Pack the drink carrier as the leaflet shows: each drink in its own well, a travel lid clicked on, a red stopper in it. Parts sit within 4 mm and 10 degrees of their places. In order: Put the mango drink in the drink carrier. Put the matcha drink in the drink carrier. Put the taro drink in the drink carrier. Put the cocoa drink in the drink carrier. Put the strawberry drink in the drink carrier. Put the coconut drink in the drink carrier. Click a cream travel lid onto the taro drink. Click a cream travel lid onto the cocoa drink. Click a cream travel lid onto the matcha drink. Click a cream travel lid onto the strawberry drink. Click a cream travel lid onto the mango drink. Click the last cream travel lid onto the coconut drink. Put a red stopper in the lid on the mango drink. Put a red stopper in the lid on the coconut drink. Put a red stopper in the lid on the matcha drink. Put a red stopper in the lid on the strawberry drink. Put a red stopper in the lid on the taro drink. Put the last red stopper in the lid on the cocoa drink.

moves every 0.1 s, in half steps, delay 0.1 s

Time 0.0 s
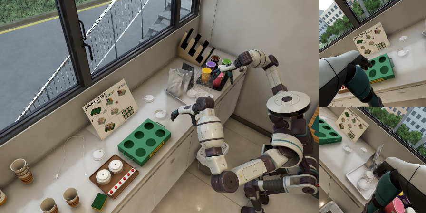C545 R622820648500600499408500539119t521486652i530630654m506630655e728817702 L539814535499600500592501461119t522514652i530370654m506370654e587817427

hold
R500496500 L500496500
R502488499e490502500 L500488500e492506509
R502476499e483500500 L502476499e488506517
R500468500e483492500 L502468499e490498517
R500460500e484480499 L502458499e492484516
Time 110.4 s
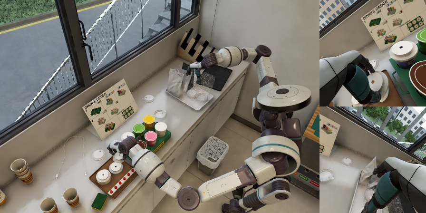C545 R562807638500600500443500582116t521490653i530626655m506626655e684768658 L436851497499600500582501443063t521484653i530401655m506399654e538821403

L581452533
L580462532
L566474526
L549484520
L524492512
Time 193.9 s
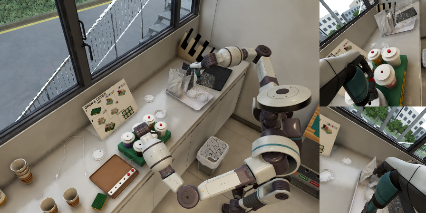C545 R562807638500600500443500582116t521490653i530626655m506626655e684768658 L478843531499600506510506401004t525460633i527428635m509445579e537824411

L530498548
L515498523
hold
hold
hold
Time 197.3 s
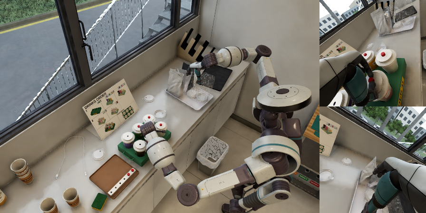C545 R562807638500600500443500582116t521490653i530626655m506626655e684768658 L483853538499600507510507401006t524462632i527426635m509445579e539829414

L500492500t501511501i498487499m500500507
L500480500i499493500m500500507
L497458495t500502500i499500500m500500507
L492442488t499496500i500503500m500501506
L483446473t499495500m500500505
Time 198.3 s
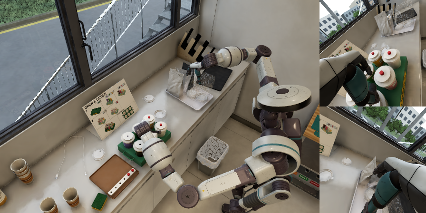C545 R562807638500600500443500582116t521490653i530626655m506626655e684768659 L472842519499600507510507401017t524468633i525416635m509445593e538822405

L446510411
L446512414
L446520414
L448530415e506492474
L450542420
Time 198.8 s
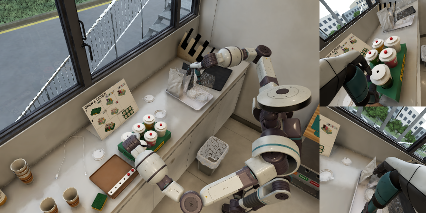C545 R562807638500600500443500582116t521490653i530626655m506626655e684768659 L458847496500600507510507401017t524468633i525416635m509445593e541821397

L455556426
L463574438
L468584450
L475590464
L485588474
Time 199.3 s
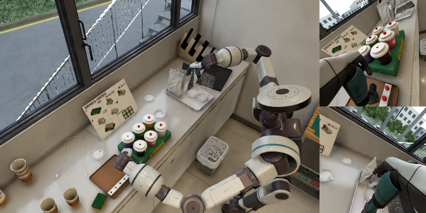C545 R562807638500600500443500582116t521490653i530626655m506626655e684768659 L448864482500600507510507401017t524468633i525416635m509445593e543826396

L493574486e507518504
L497552495
L500526497
hold
hold
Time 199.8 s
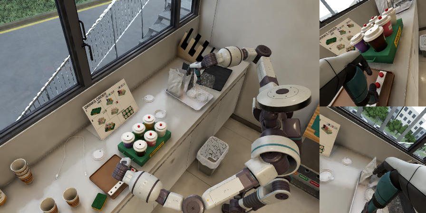C545 R562807638500600500443500582116t521490653i530626655m506626655e684768659 L447879479500600506510506401017t524468633i525416635m509445593e544829397

hold
L500502500
hold
L498502499
hold
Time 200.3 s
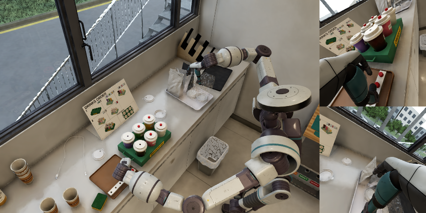C545 R562807638500600500443500582116t521490653i530626655m506626655e684768659 L447878479500600506510506401017t524468633i525416635m509445593e544829397

hold
hold
L500514500
L500528500
L502536501
L500534500
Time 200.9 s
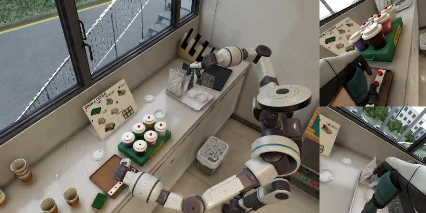C545 R562807638500600500443500582116t521490653i530626655m506626655e684768658 L446882479500600506510506401017t524468633i525416635m509445593e545831398

L501532498
L501524498
L500512500
hold
hold
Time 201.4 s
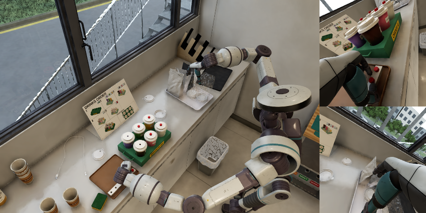C545 R562807638500600500443500582116t521490653i530626655m506626655e684768658 L447888479499600506510506401017t524468633i525416635m509445593e545833399

hold
L498506499t500497500i500503500
Lt500494500i501507500
L500506500t500491500i501510500
Lt500490501i501505500
Li500505500
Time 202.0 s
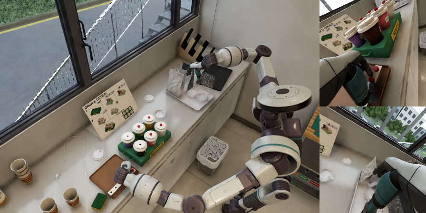C545 R563807638500600500443500582116t521490653i530626655m506626655e684768658 L447888478499600506510506401006t524461632i526424635m509445593e545833399

Lt500506500i500501499
Lt501504499i501504498m500501497
L499504502t501501498i501506497m500501496
L498494499t501498499
L500482500t501495499i501505499m500500496
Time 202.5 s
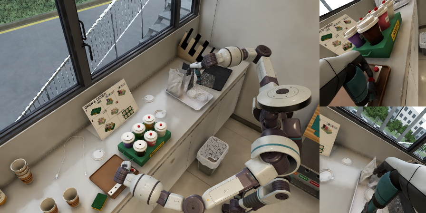C545 R562807638500600500443500582116t521490653i530626655m506626655e684768659 L447888479500600506510506401004t524461631i527428634m509446590e545833399

L500468500t500494499i501505499m500500496
L500456503t500494499m500500496
L500436510m500500496
L499418523t500497500i500504499m500500496
L497414544m500500496e477462515
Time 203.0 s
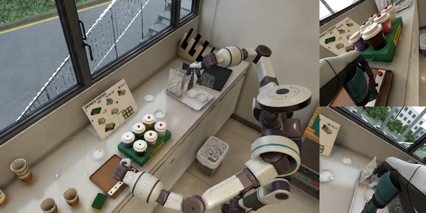C545 R562807638500600500443500582116t521490653i530626655m506626655e684768658 L446876480499600506510506401003t524460632i527428635m509446584e544828398

L495418563i500503499m500499497e472462531
L495422571m500499499e470464540
L496426574
L493432580m500500501
L493444587
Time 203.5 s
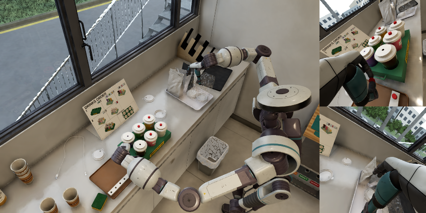C545 R562807638500600500443500582116t521490653i530626655m506626655e684768659 L445855497499600506510506401004t524461633i527428636m509445581e536819409

L493456596
L493466603
L493476603
L492480600
L493488580t501496498i501504498e489474566
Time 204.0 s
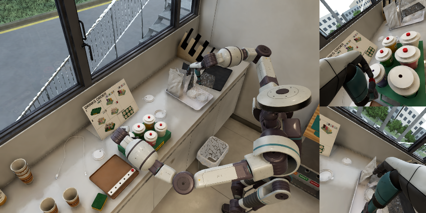C545 R562807638500600500443500582116t521490653i530626655m506626655e684768659 L444845523500600506510506401004t524461633i527428636m509445581e531812431

L495492556t501495498i501505498m500499499e493478546
L497496526t501494498m500499498e497490523
Lt501495498
Lt500497499i500503499
Lm500500501
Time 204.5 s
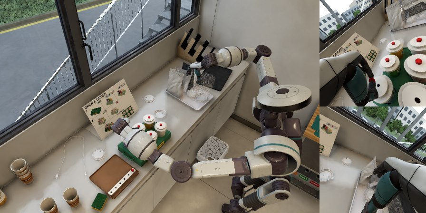C545 R562807638500600500443500582116t521490653i530626655m506626655e684768658 L443843533500600506510506401004t524460633i527428636m509444579e530809437

L502500501
Lm500501502
L502508501
L500522500
L500532500
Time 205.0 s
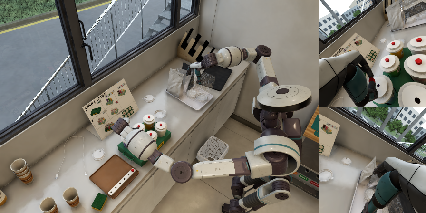C545 R562807638500600500443500582116t521490653i530626655m506626655e684768658 L443844534499600506510506401004t524461633i527428636m509445581e530811437

L500530500
L502522501
L502516501
L502512501
L500512500
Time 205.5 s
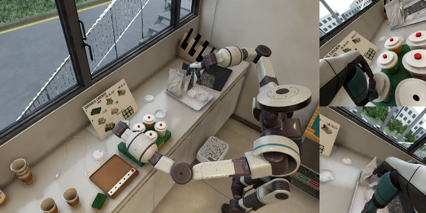C545 R562807638500600500443500582116t521490653i530626655m506626655e684768658 L443851534499600506510506401004t524461633i527428636m509445581e531814437

L500510500
Lt501497499
Li501504498m500500499
Lt501496499i501505498m500499498
Lt501495498i501505497
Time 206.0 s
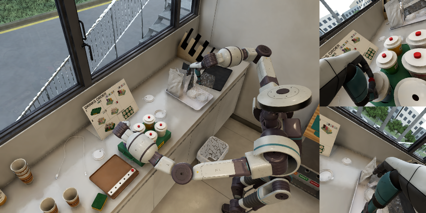C545 R563807638500600500443500582116t521490653i530626655m506626655e684768658 L443851534499600506510506401004t524461633i527428636m509445581e531814438

L498508499t501492497i501508496
L500514500t501489496i502510495
L500516500
Li502511495m500500499
hold
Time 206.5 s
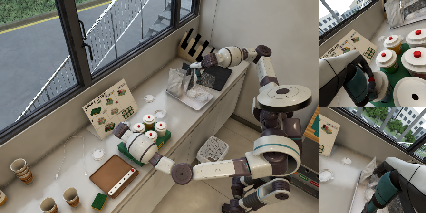C545 R562807638500600500443500582116t521490653i530626655m506626655e684768658 L443853534499600506510506401004t524460632i527428635m509444579e531815438

hold
Lt501494498i501506497
L498502499t501500500i501500500m500500501
Lt500501500i500499500
hold
Lt500501500i500499500
Lt500502500i500498500
Lt500506501i499494500
L499500502t500510501i498488500m500501506
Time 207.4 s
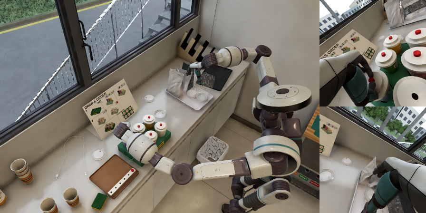C545 R562807638500600500443500582116t521490653i530626655m506626655e684768658 L443853534499600506510506401009t524463632i527425635m509444579e531815438

L499492502t500510501i498487500m500500507
L500480500t500508501i499494500m500500507
L501458493t500502500i500501500m500500507
L503442484t500497500m500501506
L507450467t500495500
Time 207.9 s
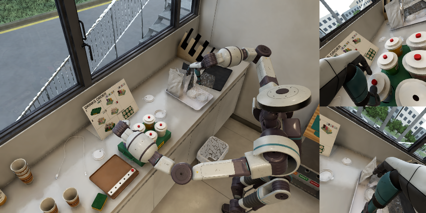C545 R562807638500600500443500582116t521490653i530626655m506626655e684768658 L443845532499600506510506401021t524472633i525416635m509445591e530812436

L511470449t500495500e501494446
L516492425
L519502404m500500501
L521510396
L521506396
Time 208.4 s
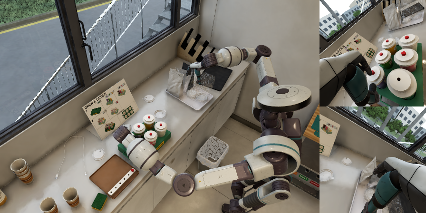C545 R562807638500600500443500582116t521490653i530626655m506626655e684768658 L447842512499600506510506401016t524467633i526416635m509446593e533815416

L522510399
L521522403e529514418
L518546419e528518432
L513566438
L508584462
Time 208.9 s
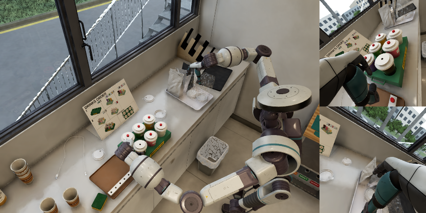C545 R563807637500600500443500582116t521490653i530626655m506626655e684768658 L453851489499600506510507401016t524467633i526416635m509446593e541821396

L501590480
L502596494
L500594500
L500576500
L500554500
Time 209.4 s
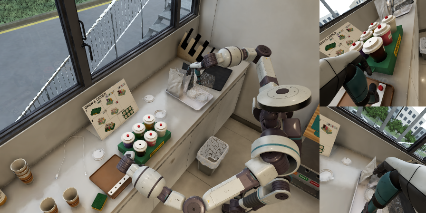C545 R562807638500600500443500582116t521490653i530626655m506626655e684768659 L453875487500600507510507401016t524467633i526416635m509446593e545831396

L501530498
Le500498497
hold
hold
hold
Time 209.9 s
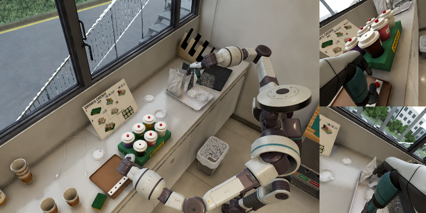C545 R562807638500600500443500582116t521490653i530626655m506626655e684768658 L453878486500600506510506401016t524467633i526416635m509446593e546832396

hold
hold
L500498500
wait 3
L500514500
L498528499
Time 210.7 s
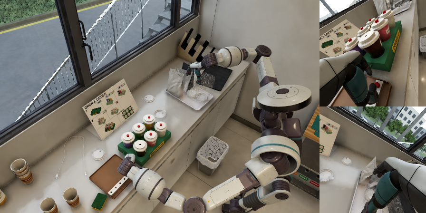C545 R562807638500600500443500582116t521490653i530626655m506626655e684768658 L453878486499600506510506401016t524467633i526416635m509446593e546832396

L500538500
L499534502
L502532501
L500524500
L500514500
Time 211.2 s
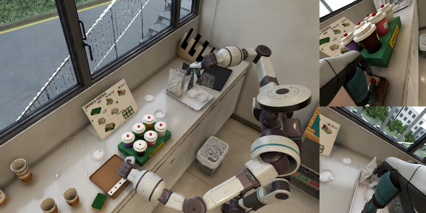C545 R562807638500600500443500582116t521490653i530626655m506626655e684768658 L453887486500600506510506401016t524467633i526416635m509446593e547835398

hold
hold
hold
Lt500500501i500502500
L500504500t500496501i500505500
Lt500493500i501508500
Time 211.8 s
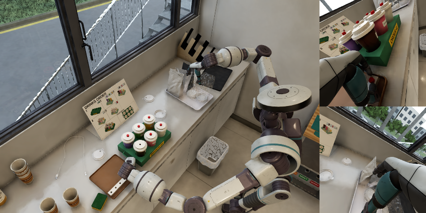C545 R562807638500600500443500582116t521490653i530626655m506626655e684768658 L453888486499600506510506401014t524466633i526419635m509446593e547835398

Lt500490500i500505500
Lt500492500i501505500
L499504502t500504500i500501499
Lt501504499i501503498m500500498
Lt501501498i501505497m500501496
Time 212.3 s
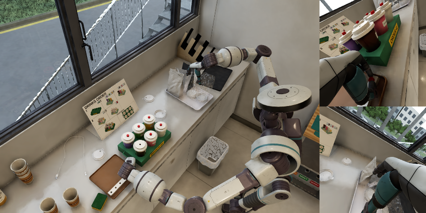C545 R563807638500600500443500582116t521490653i530626655m506626655e684768658 L453888487500600506510506401005t524461632i527425635m509446593e547835398

L498492499t501498499i501505498
L501480498t501496500i501506499m500500496
L500468500t500495499m500500496
L500458500t500495499m500500496
L500436500t500494499i500505499m500500496
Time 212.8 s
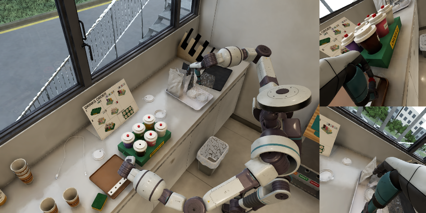C545 R562807638500600500443500582116t521490653i530626655m506626655e684768658 L453882486499600506510506401003t524461632i527428635m509446586e547833397

L502414504m500500496e486464486
L502400510i501506498m500500496e483456489
L505398512t501496499i501504499m500500496
L509406523t501497499i501503499m500499498
L515420536
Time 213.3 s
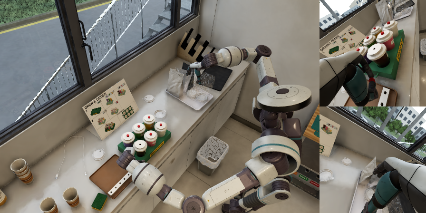C545 R562807638500600500443500582116t521490653i530626655m506626655e684768658 L454857489499600506510506401003t524461633i527428636m509446580e543824395

L523434558t500497499m500499501
L530448577
L537464590e481490536
L537474590
L530482574
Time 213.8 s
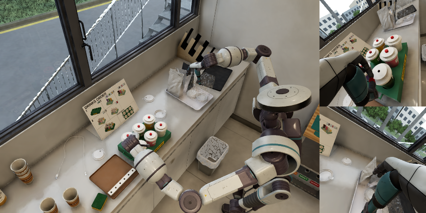C545 R562807638500600500443500582116t521490653i530626655m506626655e684768659 L462844509499600506510506401004t524461633i527428636m509445581e538821403

L522490552
L511496525
L502500507
hold
hold
